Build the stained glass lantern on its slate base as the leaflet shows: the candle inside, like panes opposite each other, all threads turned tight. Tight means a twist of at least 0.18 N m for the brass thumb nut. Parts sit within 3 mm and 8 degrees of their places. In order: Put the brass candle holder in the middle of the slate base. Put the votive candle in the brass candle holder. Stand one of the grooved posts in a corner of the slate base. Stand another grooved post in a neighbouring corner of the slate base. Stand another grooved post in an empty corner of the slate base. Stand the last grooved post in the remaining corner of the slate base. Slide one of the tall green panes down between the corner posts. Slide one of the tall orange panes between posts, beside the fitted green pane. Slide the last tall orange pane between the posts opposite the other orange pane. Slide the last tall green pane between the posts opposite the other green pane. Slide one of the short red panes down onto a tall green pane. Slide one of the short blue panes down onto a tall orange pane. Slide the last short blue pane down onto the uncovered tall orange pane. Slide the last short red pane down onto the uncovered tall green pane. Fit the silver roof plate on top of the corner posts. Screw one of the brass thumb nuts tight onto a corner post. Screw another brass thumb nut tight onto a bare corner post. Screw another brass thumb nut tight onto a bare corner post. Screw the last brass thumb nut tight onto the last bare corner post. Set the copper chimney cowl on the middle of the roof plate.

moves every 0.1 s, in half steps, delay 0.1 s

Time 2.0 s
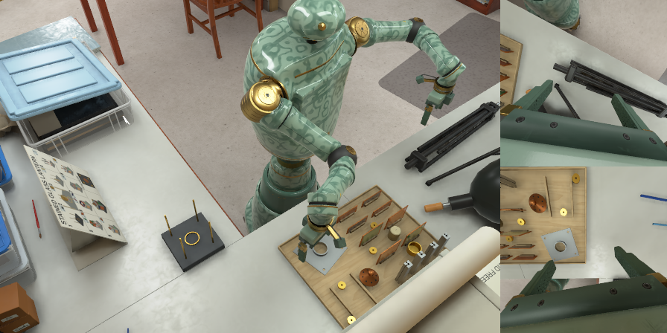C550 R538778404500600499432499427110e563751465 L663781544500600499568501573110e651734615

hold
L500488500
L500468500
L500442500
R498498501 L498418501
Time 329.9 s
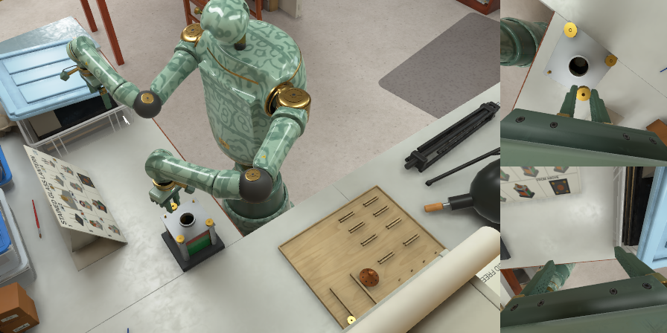C550 R351758549499600500434500575110e406732511 L423780443501600501449501414024e490718418

L457532512499482503500
L485532503
L501524497498498501500
L503514498
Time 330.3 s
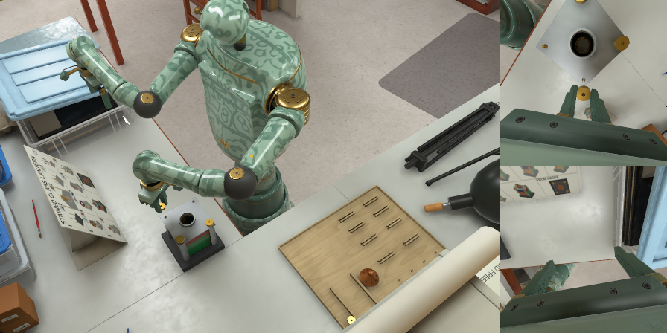C550 R351758549500600500434500575110e406732511 L417786445500600500457500410024e485722421

hold
L500502500
hold
hold
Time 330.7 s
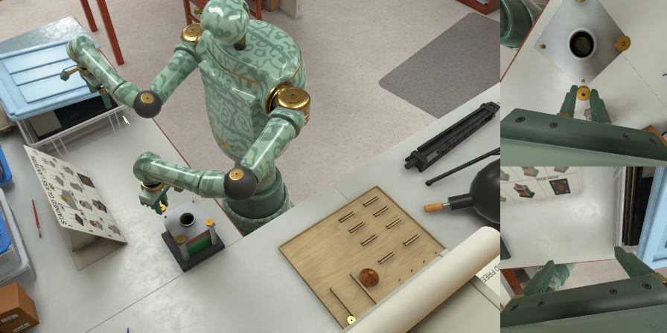C550 R351758549500600500434500575110e406732511 L417787445500600500457500410024e485723421

hold
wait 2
L503514501
L504528499
L503532501
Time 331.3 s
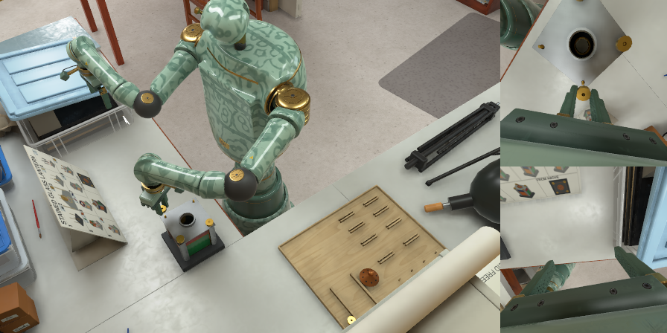C550 R351758549500600500434500575110e406732511 L417790445500600500457500410024e485725421

L503528501
L501524502
L501520502
hold
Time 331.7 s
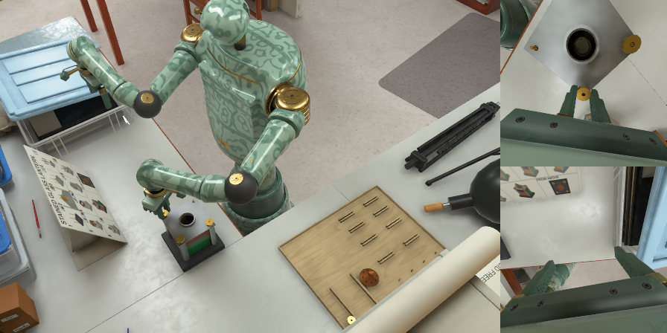C550 R351758549500600500434500575110e406732511 L417795445500600500457500410024e485728421

hold
hold
L500504500
L500510500500506500500
L501508502500532500500
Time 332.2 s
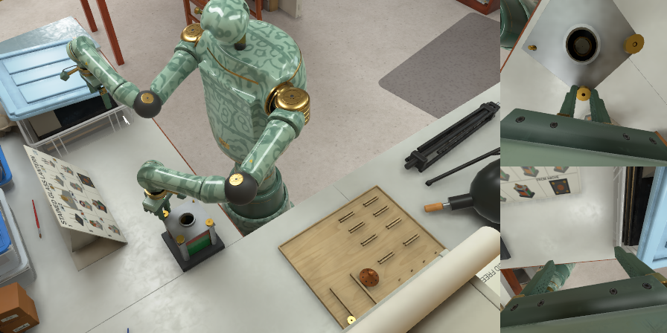C550 R351758549500600500434500575110e406732511 L417797445500600500457500410024e485729421

L502502499500564500500
L502500499500590500500
L500500500500602500500
L500500500500608500500
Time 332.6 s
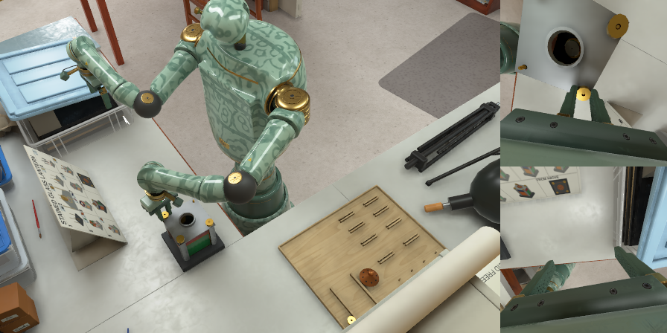C550 R351758549500600500434500575110e406732511 L417797445500600500418500443024e484726421

L500500500500610500500
L500500500500610500500
L501500502500610500500
L501500502500610500500
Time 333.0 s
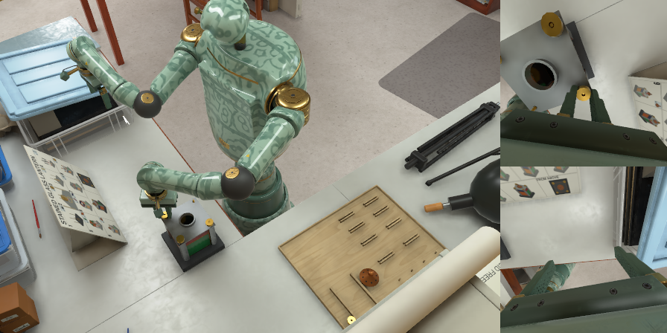C550 R351758549500600500434500575110e406732511 L417797445500600500402500522024e483722422

L501500502500610500500
L503500501500610500500
L503500501500610500500
L503500501500610500500
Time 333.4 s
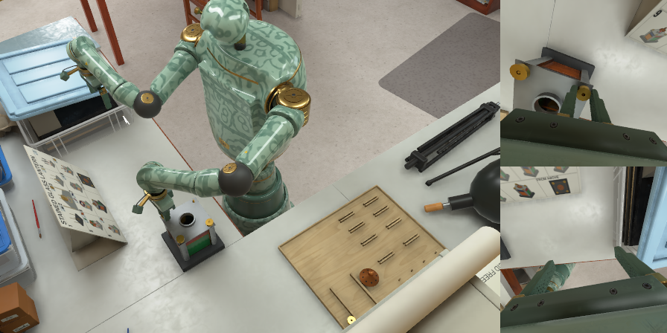C550 R351758549500600500434500575110e406732511 L417798445499600500450499586024e482718422

L503500501500612500500
L503500501500610500500
L503500501500610500500
L503500501498610501500
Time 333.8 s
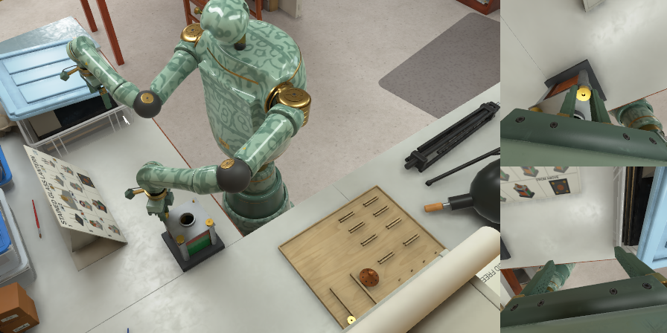C550 R351758549500600500434500575110e406732511 L417798445499600500530500595024e481715423

L504500499500610500500
L504500499499610498500
L504500499497610499500
L504500499500612500500
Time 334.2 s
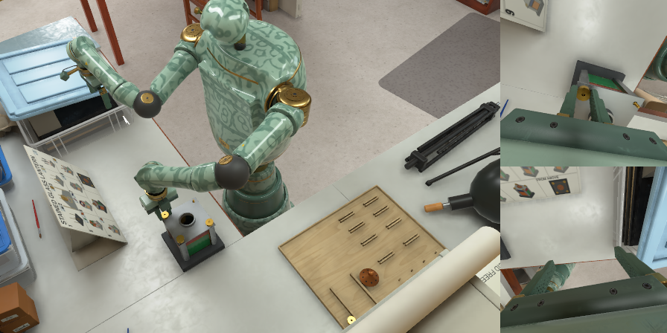C550 R351758549500600500434500575110e406732511 L417798445499600500590500543024e480713424

L503500498500610500500
L503500498499610498500
L503500498497612499500
L503500498498610501500
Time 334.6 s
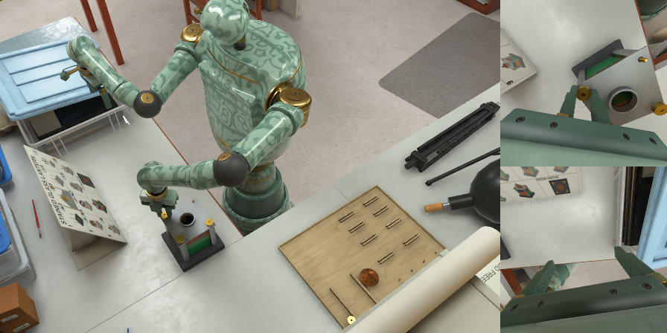C550 R351758549500600500434500575110e406732511 L417798445499600500593501462024e479711424

L503500498499606498500
L503500498499582498500
L503500498500552500500
L503500498500528500500
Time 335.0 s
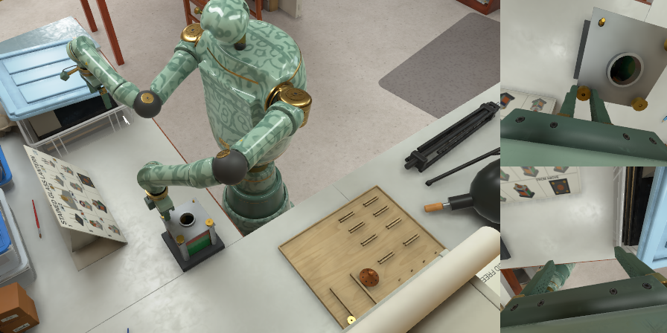C550 R351758549500600500434500575110e406732511 L417798445499600501548501412024e479710425

hold
hold
L502498499500500500500
hold
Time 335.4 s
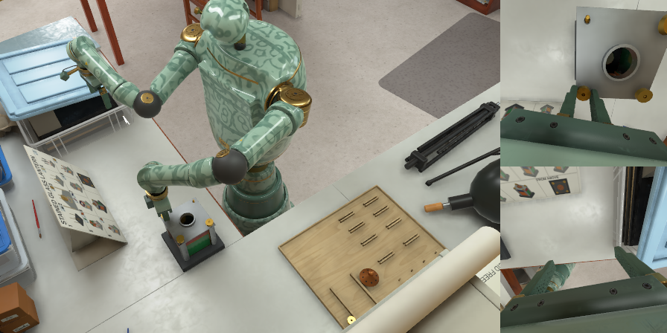C550 R351758549500600500434500575110e406732511 L417798445499600501541501409024e479710425

hold
hold
L500498500500500500500
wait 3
L502498499500492500514
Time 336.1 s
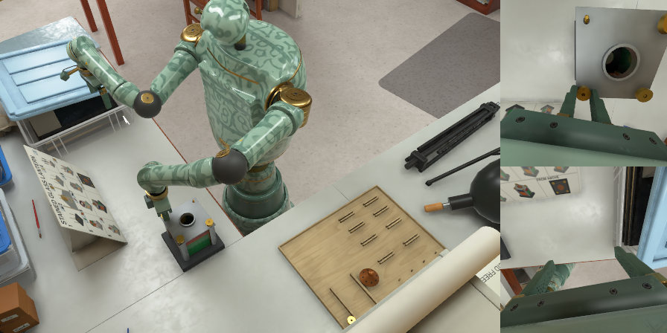C550 R351758549500600500434500575110e406732511 L417798445499600501540501408024e479710425

L502500499500464500500
L502500499500434500500
L503500501500412500500
L501498502500398500500
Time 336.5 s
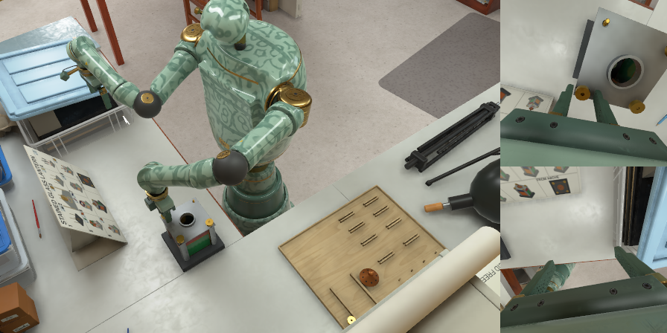C550 R351758549500600500434500575110e406732511 L417798445499600500575501434038e479710424

L500500500500392500500
L500500500500390500500
L501498502500388500500
L501498502500390500500
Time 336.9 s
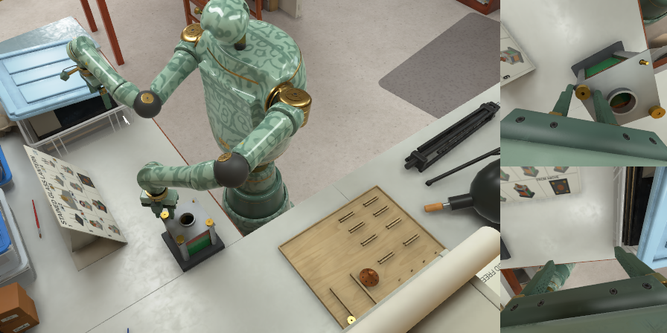C550 R351758549500600500434500575110e406732511 L417798445500600500600500510038e480712424

L501500502500390500500
L500500500500390500500
L500500500498388501500
L500498500498388501500
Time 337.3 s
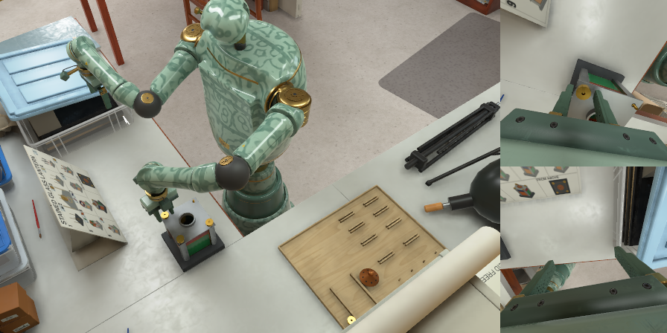C550 R351758549500600500434500575110e406732511 L417798445500600500560500580038e481715423

L500498500500390500500
L501500502501390502500
L501500502500390500500
L500498500500390500500
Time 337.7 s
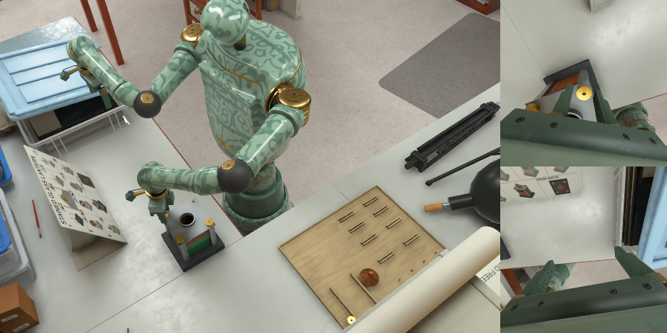C550 R351758549500600500434500575110e406732511 L417798445500600500482500598038e482718422

L500500500500390500500
L501500502500390500500
L501498502498390501500
L501500502500390500500
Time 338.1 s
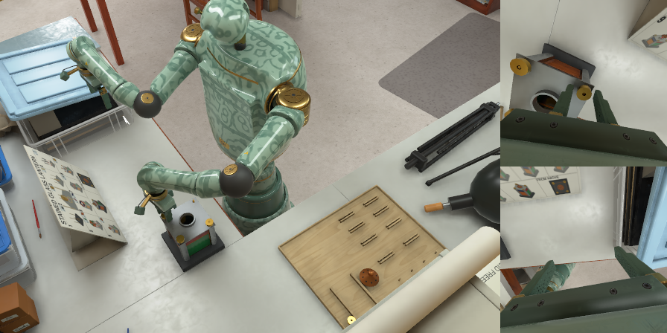C550 R351758549500600500434500575110e406732511 L417798445500600500415500553038e483721422

L500498500500390500500
L500500500500390500500
L501500502500390500500
L501500502500390500500
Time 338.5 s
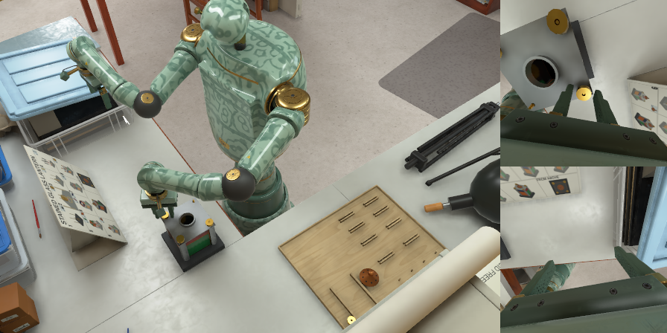C550 R351758549500600500434500575110e406732511 L417798445500600500404500474038e484726421

L500498500500390500500
L502500499500390500500
L503500501500390500500
L501500502500396500500e503514501
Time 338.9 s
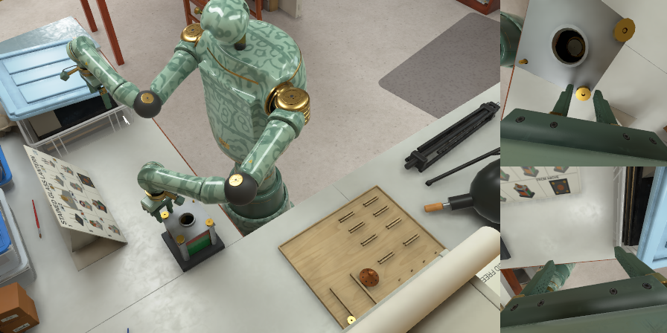C550 R351758549500600500434500575110e406732511 L417798445499600500454500411038e485730421

L499498503500424500500
L498498501500460500500
L500498500500484500500
hold
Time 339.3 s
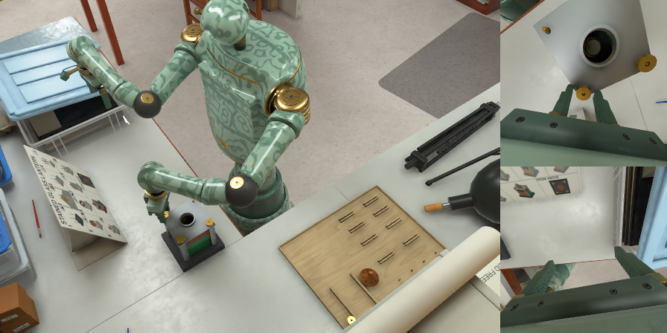C550 R351758549500600500434500575110e406732511 L417798445500600500490500400038e485732422

hold
L501500502
L501500502500506500462
L501500502500532500500
L500498500500562500500
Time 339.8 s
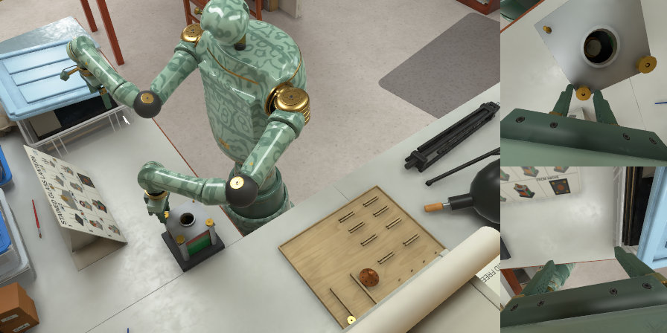C550 R351758549500600500434500575110e406732511 L417798445500600500486500401026e485731422

L500498500500588500500
L500498500500604500500
L500498500500610500500
L501498502500610500500
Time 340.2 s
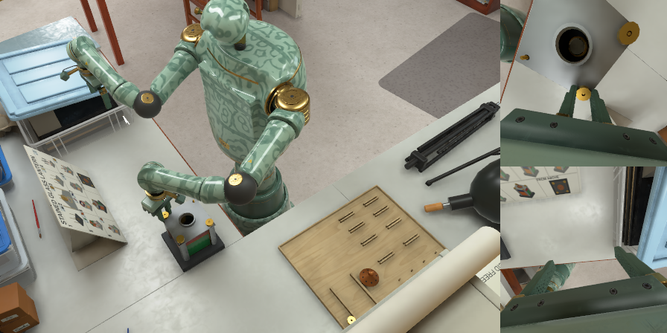C550 R351758549500600500434500575110e406732511 L417798445500600500427500432026e484727421

L501498502500610500500
L503498501500610500500
L503498501500610500500
L503498501498610501500
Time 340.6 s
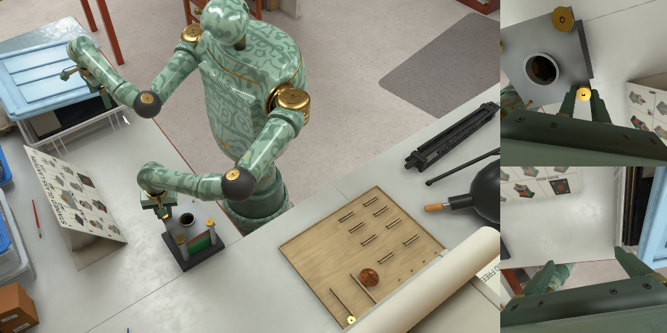C550 R351758549500600500434500575110e406732511 L417798445500600501400500508026e483723422

L503498501498610501500
L503498501500610500500
L503498501500612500500
L503498501500610500500
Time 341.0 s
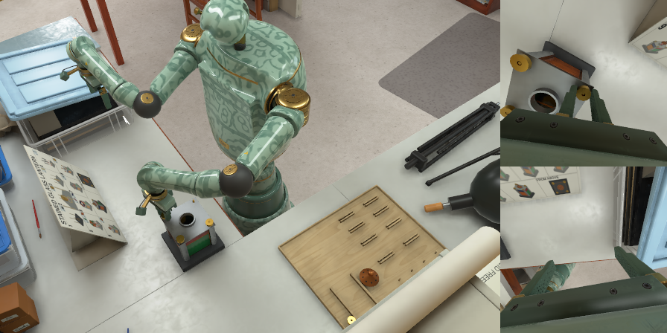C550 R351758549500600500434500575110e406732511 L417798445499600500438499579026e482719422

L503498501500610500500
L504498499500610500500
L504498499500610500500
L504498499499612498500
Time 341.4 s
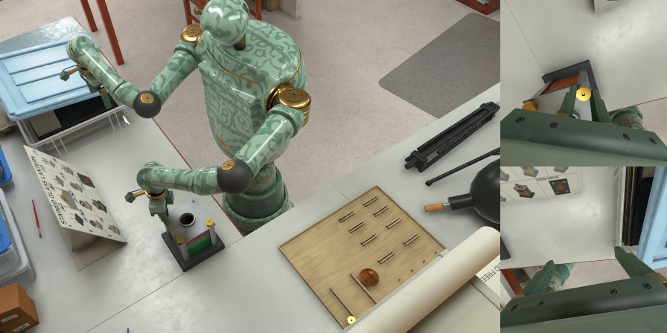C550 R351758549500600500434500575110e406732511 L417798445499600501516499599026e481716423

L504498499497610499500
L503498498498610501500
L503498498500610500500
L503498498499610498500
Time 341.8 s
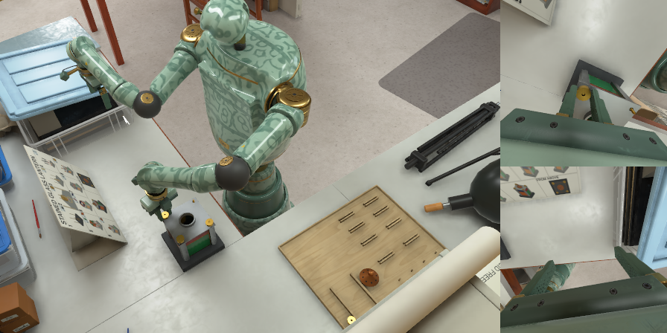C550 R351758549500600500434500575110e406732511 L417798445499600501583500555025e480714423

L503498498497612499500
L503498498497610499500
L503498498499610498500
L503498498500610500500
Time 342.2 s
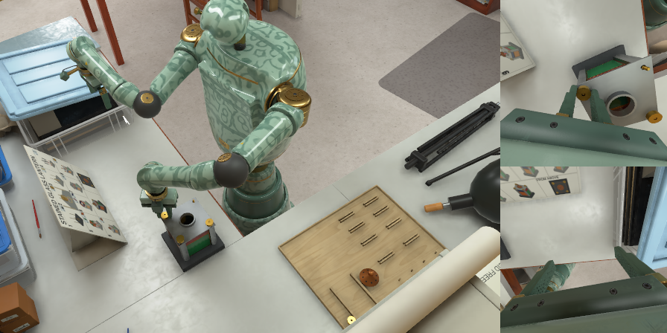C550 R351758549500600500434500575110e406732511 L417798445499600500597501475025e479711424

L502498499500610500500
L502498499497604499500
L502498499498574501500
L502498499500542500500
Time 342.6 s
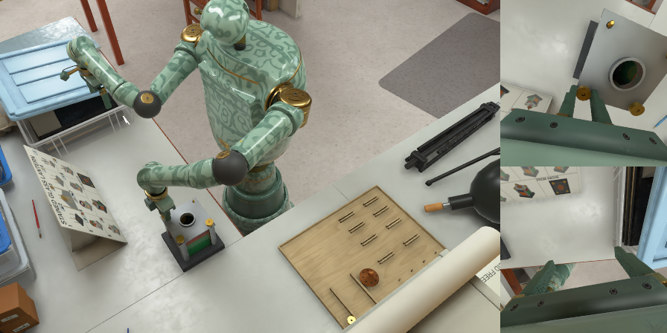C550 R351758549500600500434500575110e406732511 L417798445499600500552501415025e479710425

L502498499499518498500
hold
hold
L502498499500468500513
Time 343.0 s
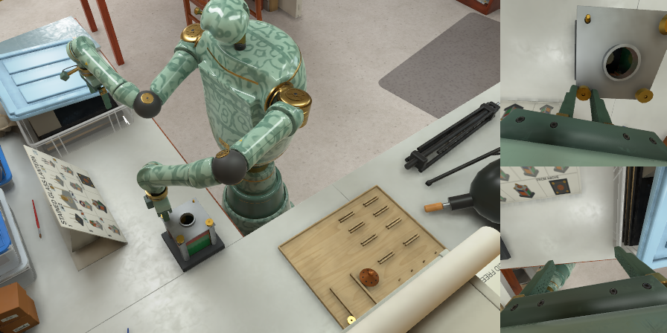C550 R351758549500600500434500575110e406732511 L417798445500600500541500409025e479710425

L502498499500432500500
L502500499500408500500
L501500502500398500500
L501500502500392500500
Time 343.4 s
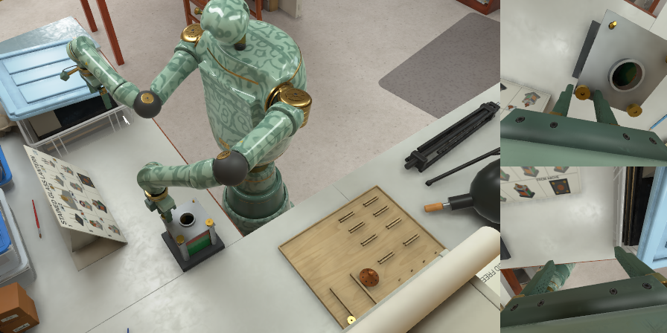C550 R351758549500600500434500575110e406732511 L417798445500600500581501442038e479711424

L501498502500390500500
L500498500500390500500
L500500500500390500500
L501500502500390500500
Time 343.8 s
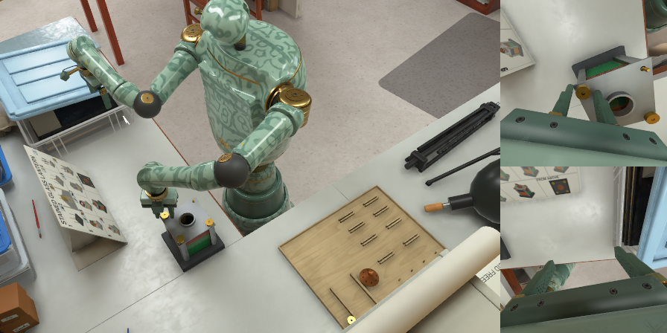C550 R351758549500600500434500575110e406732511 L417798445500600500598500520038e480713423

L501498502498390501500
L500500500498390501500
L500500500500390500500
L501498502500390500500
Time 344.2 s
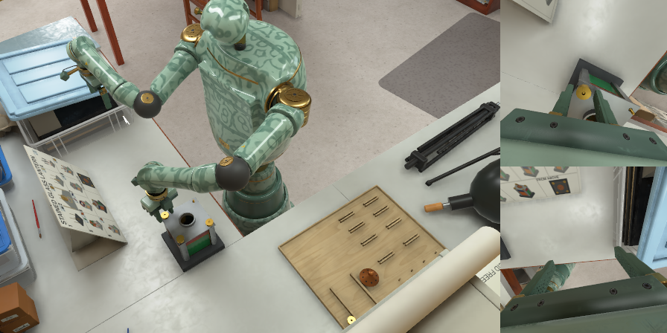C550 R351758549500600500434500575110e406732511 L417798445500600500552500585038e481716423

L501498502500388500500
L501500502501390502500
L500500500500390500500
L500500500500390500500e502508499
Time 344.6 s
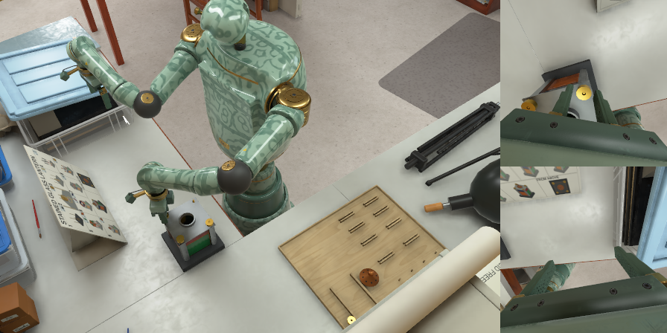C550 R351758549500600500434500575110e406732511 L417798445499600500472499596038e482719422

L500498500498388501500
L501498502498388501500
L501500502500390500500
L503500501502390499500
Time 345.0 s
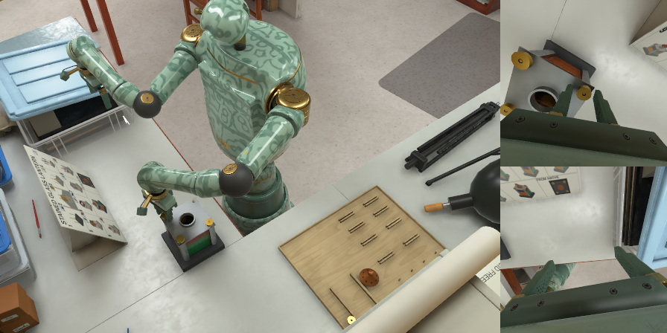C550 R351758549500600500434500575110e406732511 L417798445499600500410499544038e483722422

L500498500500390500500
L501500502500390500500
L501500502500390500500
L501500502500390500500
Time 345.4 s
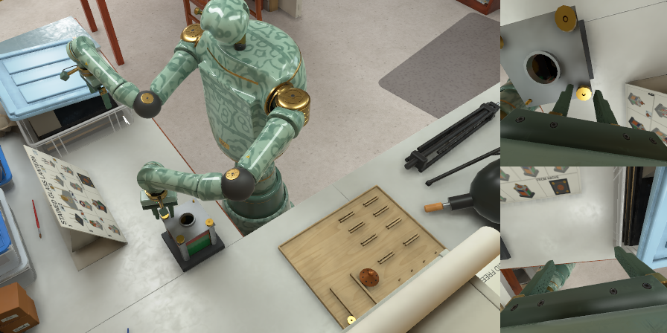C550 R351758549500600500434500575110e406732511 L417798445500600500407500464038e484726421

L500498500500390500500
L500500500500390500500
L500500500500394500500
L503500501500424500500
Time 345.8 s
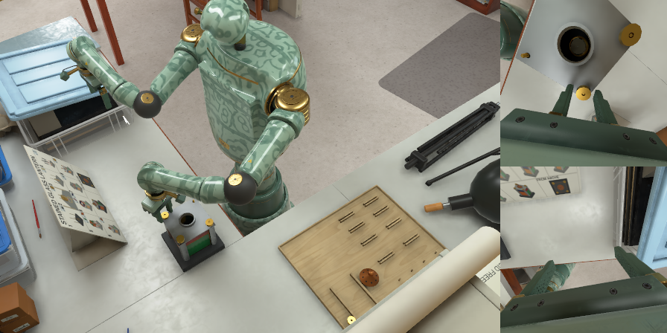C550 R351758549500600500434500575110e406732511 L417798445500600500463500407038e485731422

L503498501500460500500
L501498502500484500500
hold
hold
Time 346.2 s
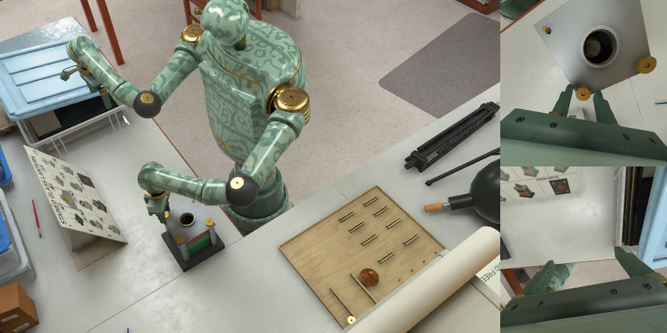C550 R351758549500600500434500575110e406732511 L417798445500600500491500400038e485732422

hold
L500500500500532500462
L500500500500566500500
L500498500498590501500
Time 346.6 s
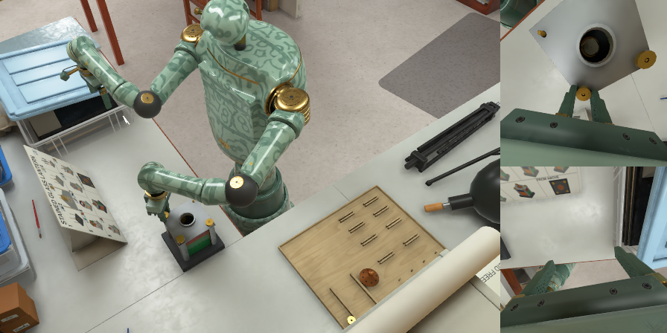C550 R351758549500600500434500575110e406732511 L417798445500600500468500405026e485730422

L500498500500604500500
L500498500500610500500
L501498502498612501500
L501498502498610501500
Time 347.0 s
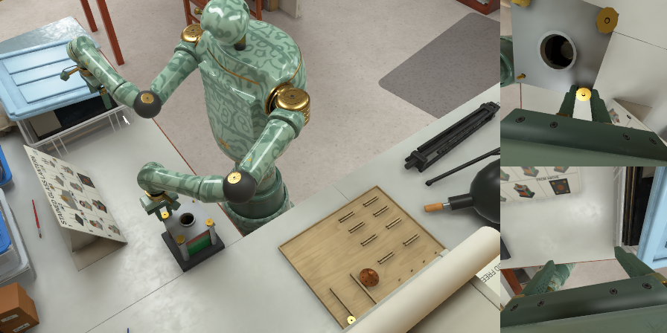C550 R351758549500600500434500575110e406732511 L417798445500600500409500458026e484726421

L501498502500610500500
L501498502500610500500
L501498502500610500500
L503498501500610500500
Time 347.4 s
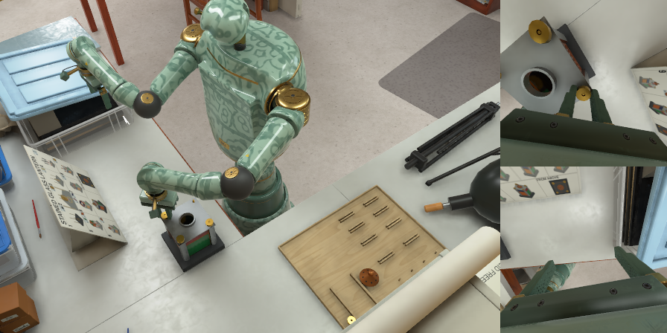C550 R351758549500600500434500575110e406732511 L417798445500600500407500537026e483722422

L503498501500612500500
L503498501500610500500
L503498501500610500500
L503498501500610500500
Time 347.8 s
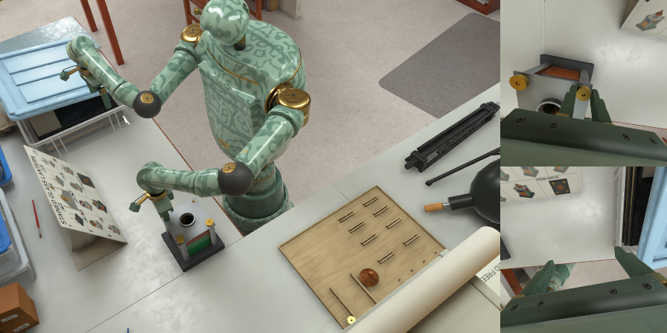C550 R351758549500600500434500575110e406732511 L417798445500600500465500594026e481719422

L504498499500610500500
L504498499500610500500
L504498499500610500500
L504498499500610500500
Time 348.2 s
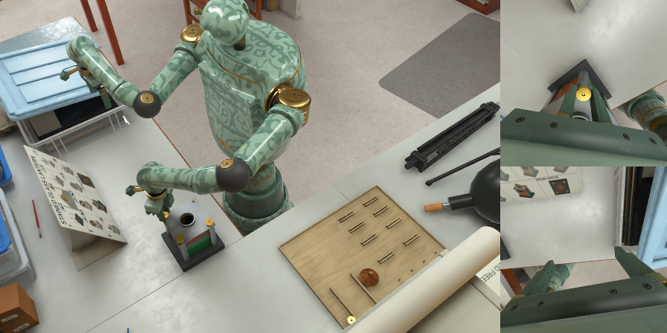C550 R351758549500600500434500575110e406732511 L417798445499600500546500589026e481716423

L503498498500610500500
L503498498499612498500
L503498498497612499500
L503498498498610501500
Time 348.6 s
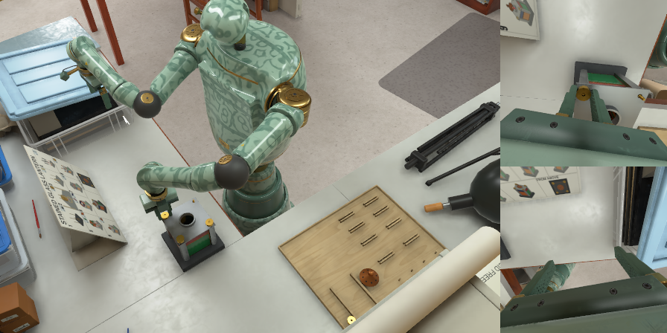C550 R351758549500600500434500575110e406732511 L417798445500600500597500526026e480713424

L503498498500610500500
L503498498500610500500
L502498496498610501500
L502498496498610501500
